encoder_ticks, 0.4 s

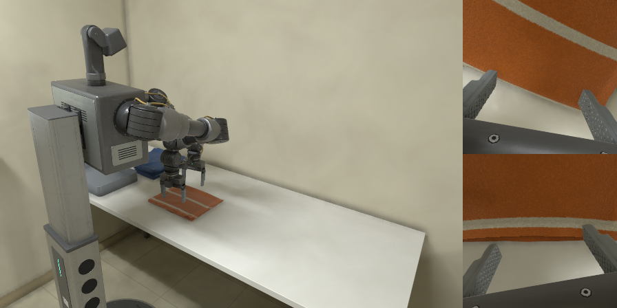R joints 75 -1 -115 104 -69 -25 -4, 362 -16 72, 6 2 -100, 33 -94 0, 98. L joints 83 -3 -127 64 -54 13 2, 544 50 73, -7 -2 -100, -33 94 0, 99. Torso joints 865. Base. Camera -512 -1150 850, 70 62 -36, 67 -74 4
2899,2035,740,3234,1261,1769,1997,98,2996,2010,603,2780,1435,2192,2072,99,865,0,0,2048

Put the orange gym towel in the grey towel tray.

2872,2003,750,3155,1256,1775,2077,98,2965,1967,599,2711,1427,2204,1934,99,866,0,0,2048
